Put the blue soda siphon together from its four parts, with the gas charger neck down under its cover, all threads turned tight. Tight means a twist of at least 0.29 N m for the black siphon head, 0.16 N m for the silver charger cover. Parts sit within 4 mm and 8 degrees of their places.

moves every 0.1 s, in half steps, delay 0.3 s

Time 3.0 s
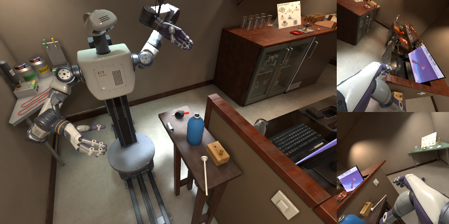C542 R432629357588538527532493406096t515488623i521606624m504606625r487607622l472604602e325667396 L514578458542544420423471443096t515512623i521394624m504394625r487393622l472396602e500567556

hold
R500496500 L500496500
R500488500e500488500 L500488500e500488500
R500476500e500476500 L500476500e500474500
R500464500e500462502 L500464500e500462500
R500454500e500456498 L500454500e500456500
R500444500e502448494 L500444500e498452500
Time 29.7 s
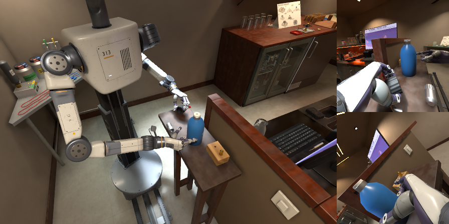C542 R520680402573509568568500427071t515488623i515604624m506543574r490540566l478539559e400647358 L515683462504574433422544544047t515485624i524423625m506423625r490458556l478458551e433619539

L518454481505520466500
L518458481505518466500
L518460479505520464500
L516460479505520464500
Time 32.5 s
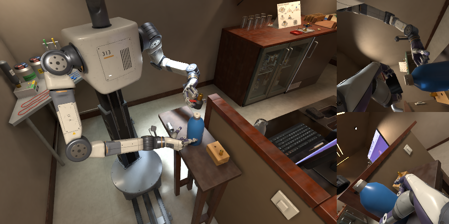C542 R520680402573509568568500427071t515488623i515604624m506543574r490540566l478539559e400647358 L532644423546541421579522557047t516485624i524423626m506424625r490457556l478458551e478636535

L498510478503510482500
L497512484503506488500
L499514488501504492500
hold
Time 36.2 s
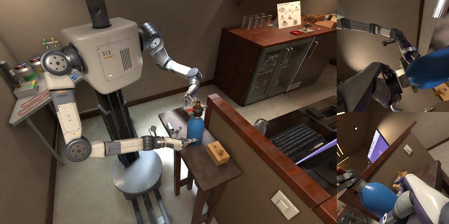C542 R520680402573509568568500427071t515488623i515604624m506543574r490540566l478539559e400647358 L531649415544536418588499547047t515485624i524423626m506423625r490457556l478458551e489638531

L500518502
L498510500
L498504500
hold
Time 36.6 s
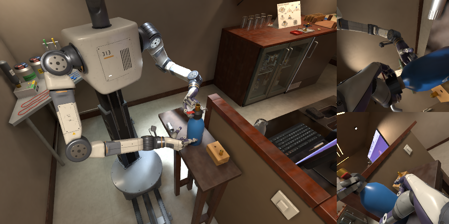C542 R520680402573509568568500427071t515488623i515604624m506543574r490540566l478539559e400647358 L531654415544536418588499547047t515485624i524423626m506423625r490457556l478458551e487639530

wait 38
Rt500498499i501505498m500501503
Rt500491496i502513494m499508520r500501510l501499503
Rt499484491i504519489m497538539r498516536l500504525
Rt499481487i505522485m496568533r495557547l495533544
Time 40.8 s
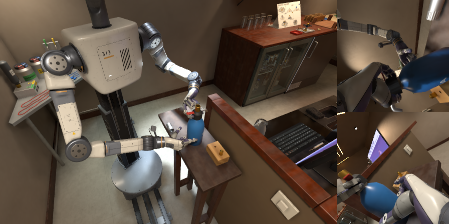C542 R520680402573509568568500427071t515488623i515604624m506543574r490540566l478539559e400647358 L531655415544536418588499547047t515485624i523423625m506424625r490457556l478458551e487639530

Rt498485488i504511490m496573512r496579528l490574528
Rt500492492i502508492m502544497r500571500l491579496
Rt501497496m502521493l496550480
Rm502508496r502514492l500516487
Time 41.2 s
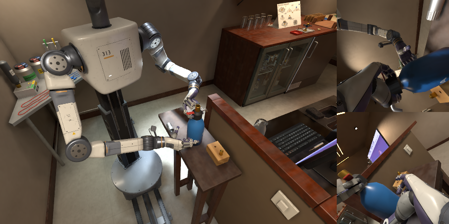C542 R520680403573509568568500427096t515472614i519622615m502580614r488558606l478544589e400647358 L531655415544536418588499547047t515485624i523423625m506424625r490457556l478458551e487639530

R502500500t501503503i500497503m501499503r500498503l502499501 Lt502472493i500514497m500512497
R509500511t500510509i500488510m500489509r500489509l503492509 Lt501488498i500506499m500505499
R520500522t500512509m500488509r500488509 Lt500501500i500499500m500499500
R528500530t500511507i500487509m500487508r500487509l501492508 Lt500502500i500497500m500497500
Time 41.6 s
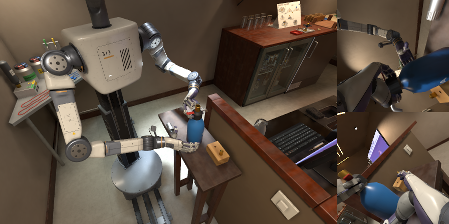C542 R520680402573509568568500427096t515464606i521630607m504629609r488629605l469622586e400647358 L531655415544536418588499547047t515485624i523423625m506424625r490457556l478458551e487639530

R532500529t500507504i500489507m500493505r500490506l500491507 Lt500504500i500495500m500495500
R530498529i500495503m500496503r500496503l500495504 Lt500512500i500486500m500487500r500502503l501502502
R526498524t500503502i500496502m500497502r500497502l500497502 Lt500510500i500491500m500490500r500503504l500501502
R524500522500500500500t500504503i500498501r500499501 L493500513t500505500r500502506l500502505
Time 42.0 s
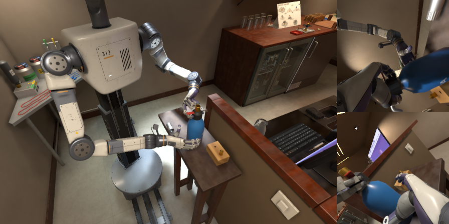C542 R524680406573509568568500427096t515475616i521617617m504616619r488616616l472614595e403648361 L531655415544536418588499547051t515488624i524421625m506422625r490457556l478458551e487639530

R524500522t500502502 L483500533t500503500i500497500m500495500
R522500522t500509502i500492503m500495501 L474498550502500504500t501513499i500485499m500484500
R517500517t500502501i500496502m500496502r500496502l500497503 L471492556501500508500t501514499i500484499m500484500r500500502l501500502
R509500511t500504502m500496502r500494502l500496503 L476482542505498518500r500500502
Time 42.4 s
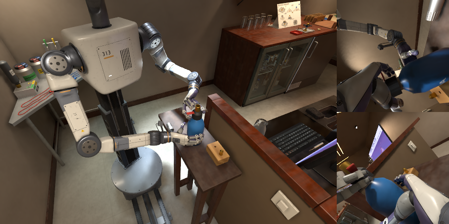C542 R529679411573509568568500427096t515481620i521610622m504610623r488610620l472608600e408650366 L531655415544536418588499547072t514498624i524411625m506411625r490460560l478460554e486639531

R504500502m500497501r500494501l500495503 L488474523510494529500t500503499r500500502l501500502
Rt500503502i500502499m500494500r500495500l500496502 L500468504511492535500r500500502l500500502
Rt500504501i500502499r500496500l500498501 L504466494513492537500
Rt500501500m500495500r500495500l500501500 L507466489513492537500
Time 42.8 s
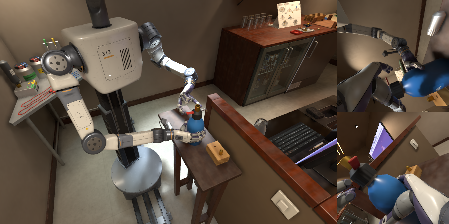C542 R533679415573509568568500427096t515486622i521606624m504606625r488605622l472604602e412650369 L525653426541542419588505548096t516512623i524394624m506394625r490460564l479461558e480632539

Rt501500500m500494500r500495500 L509466485513492537500
Rt500513504i500496502m500497501r500499500l501497502 L512468481513492537500e561488491
Rt501530506i500488504m500494501r500497501 L512466479515490535500
Rt501545503i499480504m500489500r500495501l500498501 L512466479515488535500
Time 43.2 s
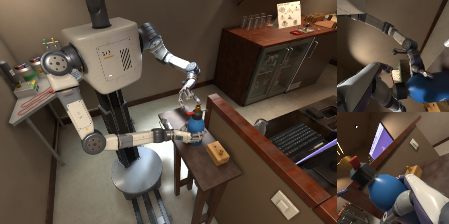C542 R533679415573509568568500427096t515487622i521608623m504601625r488601622l472602604e412650369 L526647425534557425582521553096t515512623i524394624m506394625r490460566l478461560e488629541

Rt501545502i499477504m500486500r500493501 L512466479515488535500
Rm500485500r500492501 L512468479515488535500
Rt500538500l500501499 L514468479515488533500
L514468479515486533500
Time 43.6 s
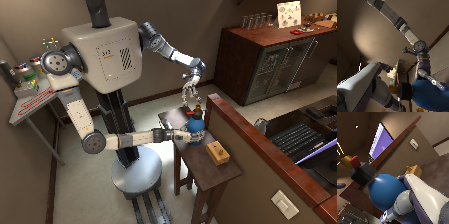C542 R533679415573509568568500427092t516496625i521605624m504600625r488600622l472600604e412650369 L527641422523571434571534561096t515512623i524394624m506394625r490460566l478461560e501626539

Rt499538500l500502499 L514470479515484533500
Rt499537500m501484500r501491501l500504498 L512472481517484534500
L511474483515484531500
Rl501500500 L509480483514486527500
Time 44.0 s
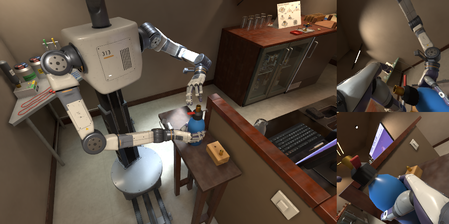C542 R533679415573508568568500427089t515498626i520603624m504600625r487601622l472602603e412650369 L530634418508583445554543572096t515512623i524394624m506394625r490460566l478461560e517618535

L507486485512486523500
L507492489510488519500
Ri500481503l499499501 L507498491509490517500
L504506494505494512500
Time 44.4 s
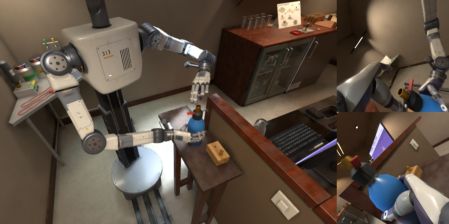C542 R533679415573508568568500427088t515498626i521603624m504600626r488600622l472605602e412650369 L531630415496588454538544581096t515512623i524394624m506394625r490460566l478461560e524612533

L502512496503496506500
Rt499536500r500490501l500499501 L500512498502498502500
hold
hold
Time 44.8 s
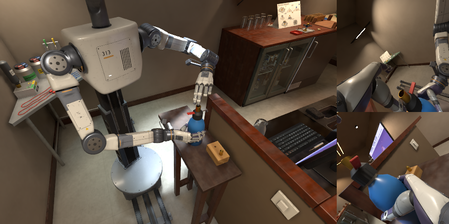C542 R533679415573508568568500427088t515498626i521603624m504600626r488600622l472603603e412650369 L532629413489590459528543586096t515512623i524394624m506394625r490460566l478461560e528609531

Rr501490501l500498501
hold
hold
Rl500497501
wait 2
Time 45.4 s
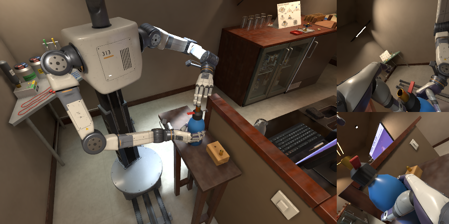C542 R533679415573509568568500427088t515497625i521601624m504599626r488600622l472601604e412650369 L532631413488591459526542587096t515512623i524394624m506394625r490460566l478461560e528609531

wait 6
Rt497536500i501483503r500490501l499497502
hold
hold
Rm500484499l500499500
hold
Rr501489501l499503498
Rl499506497
hold
hold
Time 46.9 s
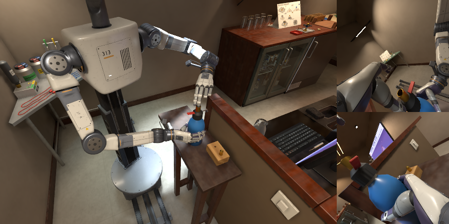C542 R533679415573509568568500427088t515498625i521601624m504599626r488600622l472600604e412650369 L532631413488591459526542587096t515512623i524394624m506394625r490460566l478461560e528609531

Rt498535501l501498501
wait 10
Rt498534501i500484503m501485500l500501499
hold
hold
hold
hold
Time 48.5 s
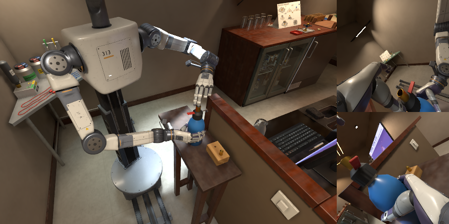C542 R533679415573509568568500427088t515497625i521602624m504599626r488600622l472604602e412650369 L532631413488591459526542587096t515512623i524394624m506394625r490460566l478461560e528609531

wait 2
L504512498
L506526498
L504542498
L502548498
L500546500e484528497
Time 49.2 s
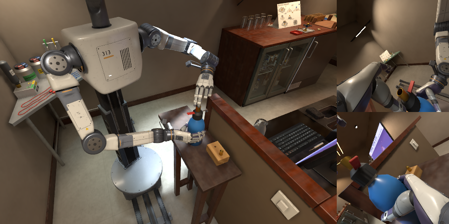C542 R533679415573509568568500427089t515497625i521602624m504599626r488600622l472604602e412650369 L532633413488591459526542587096t515512623i524394624m506394625r490460566l478461560e528610531

L502536500
L512522495
L525508488
L532500477
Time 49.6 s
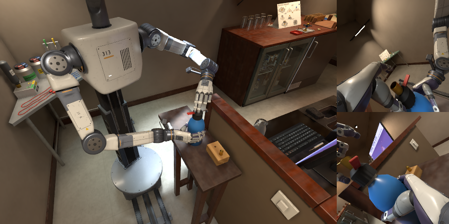C542 R533679415573509568568500427089t515497625i521602624m504599626r488600622l472604602e412650369 L533641412488591459526542587096t515512623i524394624m506394625r490460566l478461560e526614530

L533500469
L530500456
L521500444
L504500432
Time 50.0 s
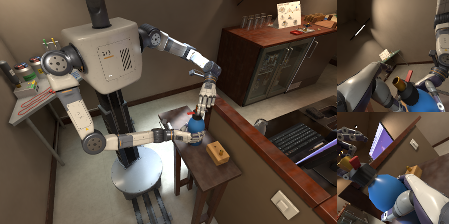C542 R533679415573509568568500427089t515497625i521602624m504599626r488600622l472604602e411650369 L538643408488591459527542587096t515512623i524394624m506394625r490460566l478461560e528618525

L484498426t498499500
Rt499534501i500483503m500484500r500488502l500501500 L455498436
L434500450t498497501
L417500479
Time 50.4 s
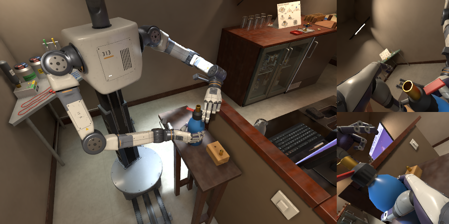C542 R533679415573509568568500427089t515497625i521602624m504599626r488600622l472604602e411650369 L539643396488591460526542587096t516514622i524394624m506394625r490460566l478461560e532624512

Rr500489502l500498501 L415500509t500496501
L424502542
L445502564t503498501
Rr501490501l500501499 L473502580500498502500
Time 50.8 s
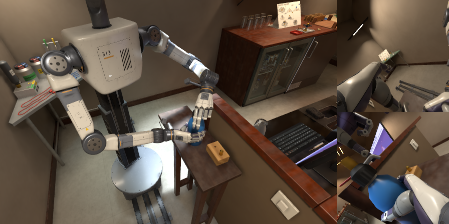C542 R533679415573509568568500427088t515497625i521602624m504599626r488599622l472605602e411650369 L527643390489591460527542587096t512513622i524394624m506394625r490460566l478461560e532627508

L501502586t504501500e482430593
L534502579t503502499e488426577
L559502561t502503499
L580500533t500504498
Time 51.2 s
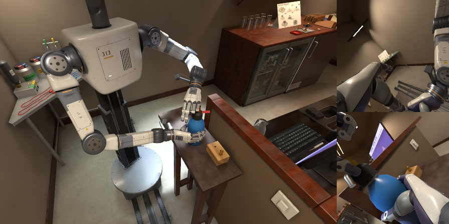C542 R533679415573509568568500427088t515497625i521601624m504599626r488600623l472604602e411650369 L518644403489591459526542587096t514509624i524394624m506394625r490460566l478461560e528622521

L586500503t499504498
L583500471t500504498
L569502447t498503499
L540500427t497500500
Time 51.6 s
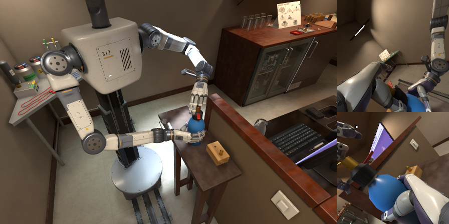C542 R533679415573509568568500427088t515497625i521602624m504599626r488600623l472605602e412650369 L529644413488590459525543587096t518510623i524394624m506394625r490460566l478461560e526611533

L513500415t496497501
L479498418t496494501
L452500430t496494501
L428500454t496495501
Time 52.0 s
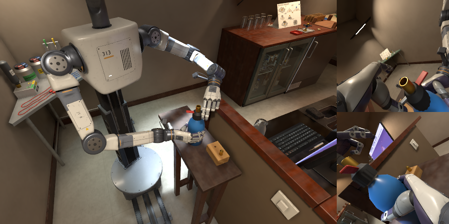C542 R533679415573509568568500427088t515497625i521602624m504599626r488600623l472605602e412650369 L541644402488591459525542587096t518514622i524394624m506394625r490460566l478461560e531617521

L415500481t502497501
L416500517t506498501
L424500544t506498501
L448500568t504499500
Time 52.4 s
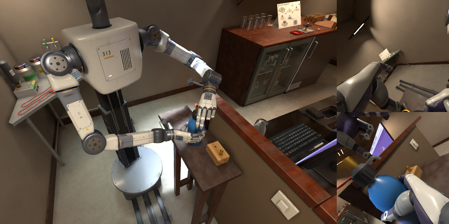C542 R533679415573509568568500427088t515497625i521601624m504599626r488600623l472605602e412650369 L531644389488591460526542587096t512510622i524394624m506394625r490460566l478461560e534624509

L473502582
L507502585t498500499e491416588
L536502577t502502500e494410574
L564500555t502502500e496436544
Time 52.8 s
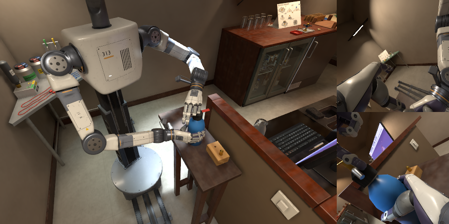C542 R533679415573509568568500427088t515497625i521602624m504599626r488600623l472605602e412650369 L518644399489591459525542587096t517507623i524394624m506394625r490460566l478461560e531621518

L580500531t501503500
L585502497t498502499
L581502471t499502499
Rt500535501l500501500 L563500443t498502499
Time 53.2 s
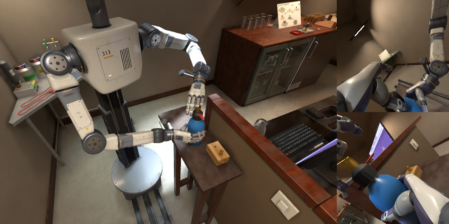C542 R533679415573509568568500427088t515497625i521602624m504599626r488600623l472605602e412650369 L528644413488590459525543587096t520507623i524394624m506394625r490460566l478461560e529605533

L540500423t499501500
L507500414t496500500
Rl500498501 L477500418t499499501
L445500433t499498501
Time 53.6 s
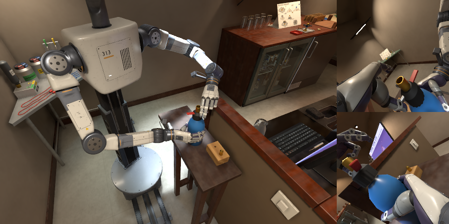C542 R533679415573509568568500427088t515497625i521602624m504599626r488600623l472606601e412650369 L541644403488590459525543587096t520510622i524394624m506394625r490460566l478461560e533614521

L425498456t498497501
L415500487t499497501
L416500517t502498500
L430500546t501498500
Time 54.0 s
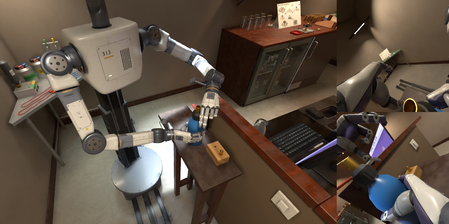C542 R533679415573509568568500427088t515497625i521602624m504599626r488600623l472604602e412650369 L532644390488591460526542587096t517511622i524394624m506394625r490460566l478461560e535621510

L448502566t504499500
L476502570t502500500
L497502564t501501500
L512500549
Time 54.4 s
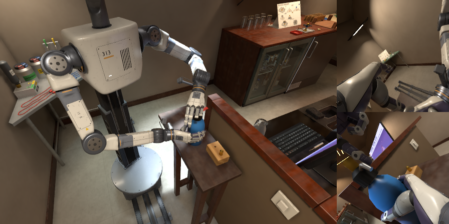C542 R533679415573509568568500427088t515497625i521602624m504599626r488600623l472604602e412650369 L518644397489591459526542587096t516508623i524394624m506394625r490460566l478461560e533618518

L517500536t497502499
L516500523t502502499
L513500513t501503499
L502498502
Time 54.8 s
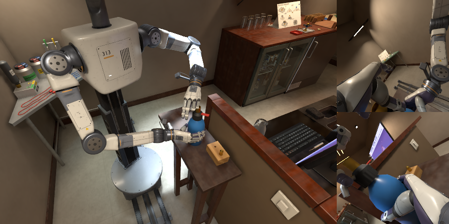C542 R533679415573509568568500427088t515497625i521602624m504599626r488600623l472604602e412650369 L519644407488590459525543587096t517507623i524394624m506394625r490460566l478461560e532605529

L497496494t499502499
L495496494t496502499
L496500496t499503501
Lt497502501
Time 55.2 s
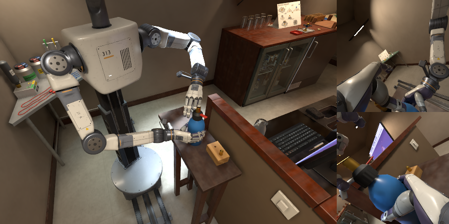C542 R533679415573509568568500427088t515497625i521602624m504599626r488600623l472604602e412650369 L520644409488591459525543587096t518509622i524394624m506394625r490460566l478461560e533603530

Lt501501501
Lt499500500
hold
L500498500
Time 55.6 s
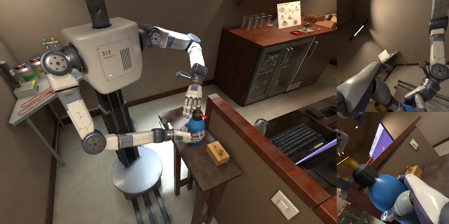C542 R533679415573509568568500427088t515497625i521602624m504599626r488600623l472604602e412650369 L520644408488591459525542587096t515512623i524394624m506394625r490460566l478461560e533604529

L500480500
L500460500500502500500t500496501i500506501m500505500
L506444504504504498500t500489501i500515501m500512500
L515442511508506497500t500489501i500514501m500512500
L530452521515514491500t500494501i500501500m500501500
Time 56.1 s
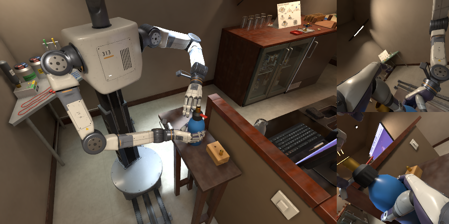C542 R533679415573509568568500427088t515497625i521602624m504599626r488600623l472604602e412650369 L520640408488591459526542587096t515511623i524396625m506395625r490460566l478461560e534602529

L544470528523520488500t501484501i500506501m500507500r500500498l501500499
L546490526527524486500t500498500i500501500m500502500r501500500l501500500
Ri499484503m500485500r500491501l500501499 L539506519527524486500t501485500i499509500m500510499r500500499l500500499
L529524508529524486500t500504499i500499499m500501500r500500501l500500501
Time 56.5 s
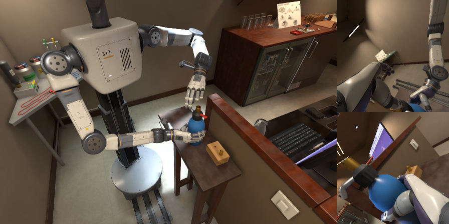C542 R533679415573509568568500427088t515497625i521602624m504599626r488600623l472604602e412650369 L525631412490595469535532588076t515497625i524407626m506405625r490460566l479461559e537595529

L522536498529524486500t500492500i500504500m500506500r500500499l500500499
L513550489525522488500t500507499i501497499m500498500r500500501l500500501
L507560485521518490500i500498500
L501558488513510493500i500497500
